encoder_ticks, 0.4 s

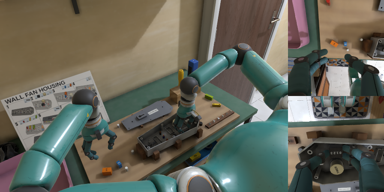R joints 123 53 -83 122 99 -79 4, 386 -44 79, 0 2 -100, -1 100 2, 30, tips 0 -24 145, 12 23 147, -12 23 146. L joints 145 102 -106 119 -69 90 -47, 415 337 173, 0 0 -100, -1 -100 0, 43, tips 0 31 146, 12 -29 146, -12 -29 146. Torso joints 382. Base. Camera -51 397 736, 70 -38 -60, -53 -85 -7
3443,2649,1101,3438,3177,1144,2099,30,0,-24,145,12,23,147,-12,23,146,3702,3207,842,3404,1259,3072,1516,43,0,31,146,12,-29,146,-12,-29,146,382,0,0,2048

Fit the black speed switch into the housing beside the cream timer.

3443,2649,1101,3439,3177,1144,2099,34,0,-27,145,12,26,147,-12,25,146,3702,3207,842,3404,1259,3072,1516,43,0,31,146,12,-30,146,-12,-29,146,382,0,0,2048
